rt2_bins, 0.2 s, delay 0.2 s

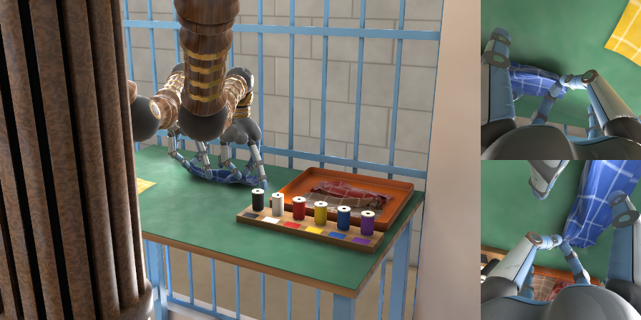R 681 80 29, -1 0 -100, 90 -44 0, 0, tips 0 -10 176, 116 0 177, 0 9 176, -116 0 177. L 678 268 30, 0 0 -100, -90 45 0, 0, tips 0 11 174, 121 0 175, 0 -9 173, -115 0 177. Base. Camera -651 -724 618, 81 49 -33, 51 -86 -2

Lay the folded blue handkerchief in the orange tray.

0 128 128 130 128 128 128 255 128 128 128 127 128 128 128 128 128 128 128 128 128 128 130 128 128 128 255 128 128 128 128 128 128 128 128 128 128 128 128 128 128 128
